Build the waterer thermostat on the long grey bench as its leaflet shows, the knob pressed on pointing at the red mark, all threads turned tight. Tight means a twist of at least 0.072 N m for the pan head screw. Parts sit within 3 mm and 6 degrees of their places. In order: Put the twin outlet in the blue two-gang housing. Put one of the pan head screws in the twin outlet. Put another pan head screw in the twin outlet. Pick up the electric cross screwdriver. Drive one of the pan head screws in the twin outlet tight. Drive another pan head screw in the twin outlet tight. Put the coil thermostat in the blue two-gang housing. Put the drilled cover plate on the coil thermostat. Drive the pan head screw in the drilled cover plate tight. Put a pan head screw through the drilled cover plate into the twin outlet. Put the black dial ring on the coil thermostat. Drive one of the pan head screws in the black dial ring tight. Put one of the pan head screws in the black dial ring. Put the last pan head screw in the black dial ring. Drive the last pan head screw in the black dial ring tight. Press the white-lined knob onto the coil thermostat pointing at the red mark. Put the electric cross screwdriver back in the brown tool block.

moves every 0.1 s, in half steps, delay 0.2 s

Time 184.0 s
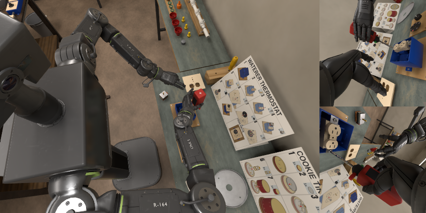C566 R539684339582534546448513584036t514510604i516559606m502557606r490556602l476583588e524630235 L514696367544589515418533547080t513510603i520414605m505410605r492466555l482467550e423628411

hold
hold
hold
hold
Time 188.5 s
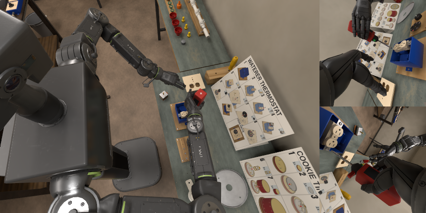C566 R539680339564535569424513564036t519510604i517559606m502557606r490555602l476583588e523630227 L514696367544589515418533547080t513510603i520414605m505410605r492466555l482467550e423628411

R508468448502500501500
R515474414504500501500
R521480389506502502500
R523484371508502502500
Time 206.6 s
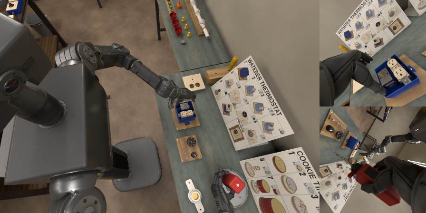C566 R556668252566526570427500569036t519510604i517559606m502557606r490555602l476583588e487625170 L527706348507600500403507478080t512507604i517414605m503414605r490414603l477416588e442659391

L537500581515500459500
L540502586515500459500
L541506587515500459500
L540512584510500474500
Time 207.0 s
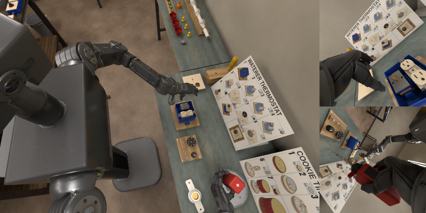C566 R556668252566526570427500569036t519510604i517559606m502557606r490555602l476583588e487625170 L533706357523597505405524479075t513504605i517416605m503415605r490415602l477416588e439657394

L542518579503500499500
L543524575495500523500
L544526573488500536500
R497498501 L544528573487500542500
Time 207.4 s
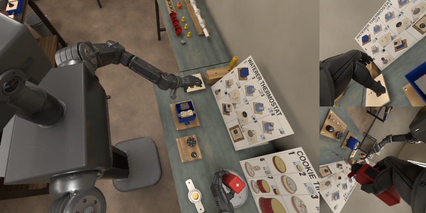C566 R556668252566526570427500569036t519510604i517559606m502557606r490555602l476583588e487625170 L540708370538592511410539481077t513506604i517416605m503415605r490415602l477416588e437656394

L542528572486500544500
L541526570488500543500
L536522564489500541500
L532518552490500532500
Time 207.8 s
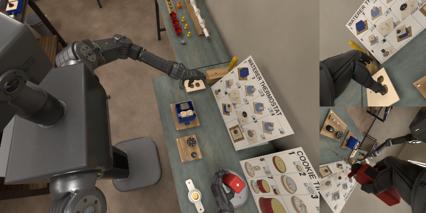C566 R556668252566526570427500569036t519510604i517559606m502557606r490555602l476583588e487625170 L547714382517598505404517479077t513506604i517416605m503415605r490415602l476416588e449650397

L521512538492500525500
L514506523
hold
L501500504499500502500
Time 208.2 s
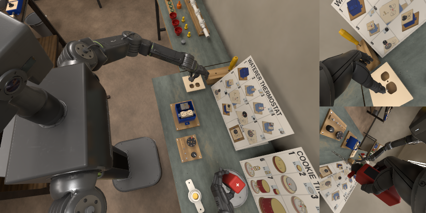C566 R556668252566526570427500569036t519510604i517559606m502557606r490555602l476583588e487625170 L552718391497600499402497479077t513506604i517416605m503415605r490415602l476416588e461645396

hold
hold
hold
L496512499
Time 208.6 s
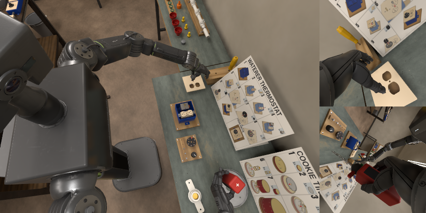C566 R556668252566526570427500569036t519510604i517559606m502557606r490555602l476583588e487625170 L553718392494600498402494479077t513506604i517416605m503415605r490415602l476416588e463645395

L496526501
L496548501
L498562499500502500500
L498564499
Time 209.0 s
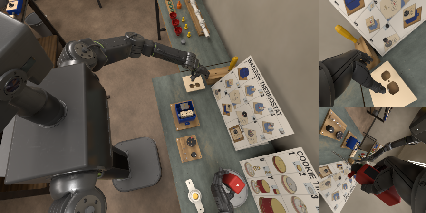C566 R556668252566526570427500569036t519510604i517559606m502557606r490555602l476583588e487625170 L553720392494600498402494479077t513506604i517416605m503415605r490415602l476416588e463646394

L496556499e525516468
L496544501
L496532501
L496522501
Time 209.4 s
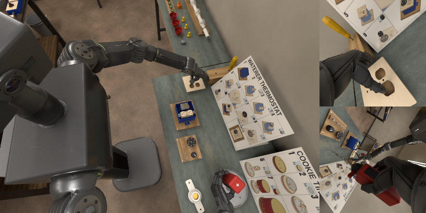C566 R556668252566526570427500569036t519510604i517559606m502557606r490555602l476583588e487625170 L553730392493600498402493480077t513506604i517416605m503415605r490415602l476416588e466649389

L497514501
hold
L498504499
hold
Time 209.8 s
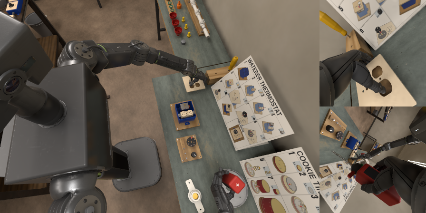C566 R556668252566526570427500569036t519510604i517559606m502557606r490555602l476583588e487625170 L553734392494600498402493480077t513506604i517416605m503415605r490415602l476416588e468650387

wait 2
Lt500496500i500503500m500503500r500502500
Lt500494500i500506500m500505500r500504500l500501501
Lt500494500m500505500r500504500
Lt500494500i500505500m500505500r500504500l500502501
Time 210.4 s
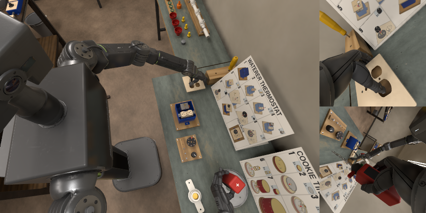C566 R556668252566526570427500569036t519510604i517559606m502557606r490555602l476583588e487625170 L553735392494600499402494480077t513506604i517416605m503416605r490415602l476416588e469651386

Lt500494500i500505500m500505500r500504500l500504502
Lt500499500i500501500m500505500r500504500l500504502
Lt500495500i500502500m500501500r500507500l500507502
Lt500488501i500505501m500501500
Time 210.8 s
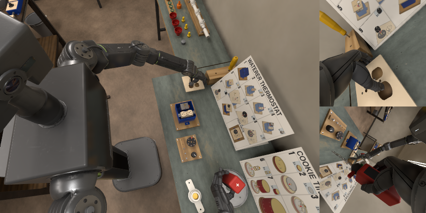C566 R556668252566526570427500569036t519510604i517559606m502557606r490555602l476583588e487625170 L553735392494600499402494480065t513499604i517422605m504422605r490421602l477419589e469651386

Lt500481500i500508501m500502500r500501500
Lt500481500m500503500r500501500
Li500509500m500504500
hold
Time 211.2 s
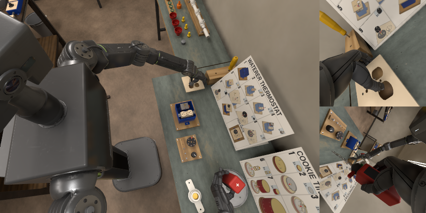C566 R556668252566526570427500569036t519510604i517559606m502557606r490555602l476583588e487625170 L553735392494600499402494480063t513499604i517423605m503422605r490423602l477426591e469651386

hold
Li500507501l501496499
hold
Ll501496499
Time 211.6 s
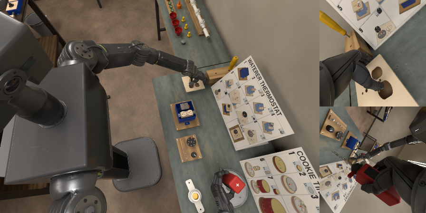C566 R556668252566526570427500569036t519510604i517559606m502557606r490555602l476583588e487625170 L553735392494600499402494480062t513498604i517423605m503422605r490422602l477426591e469651386

Ll500496499
Li500508500l500496498
Ll499495498
Ll499497499
hold
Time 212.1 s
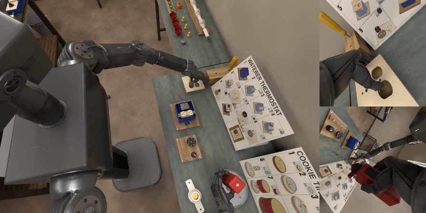C566 R556668252566526570427500569036t519510604i517559606m502557606r490555602l476583588e487625170 L553735392494600499402494480062t513497604i517422606m503422605r490422602l477419590e469651386

hold
L496490499
L496484499
L496472499
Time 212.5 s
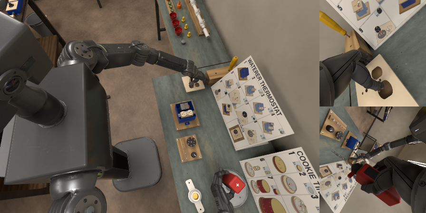C566 R556668252566526570427500569036t519510604i517559606m502557606r490555602l476583588e487625170 L553735392494600499402494480062t513497604i517422605m503422605r490422602l476417588e469651386

L496464499
L494450492
L491436482
L488424471
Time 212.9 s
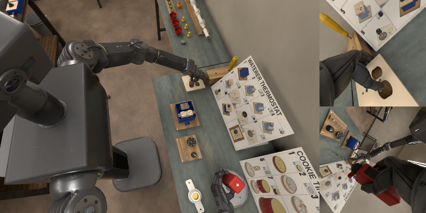C566 R556668252566526570427500569036t519510604i517559606m502557606r490555602l476583588e487625170 L553732392494600499402494480062t513497604i517422605m503422605r490422602l476417588e467650388

L486416464
L484414457
L482416452
L480428443
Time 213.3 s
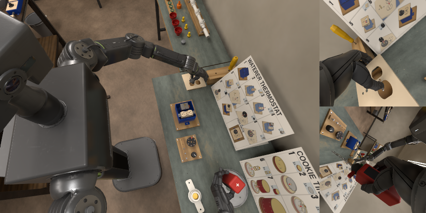C566 R556668252566526570427500568036t519510604i517559606m502557606r490555602l476583588e487625170 L552721388494600499402494480062t513497604i517422605m503422605r489422602l476417588e462646394

L476442436
L474462422
L471480415e499506496
L469490406e504514489
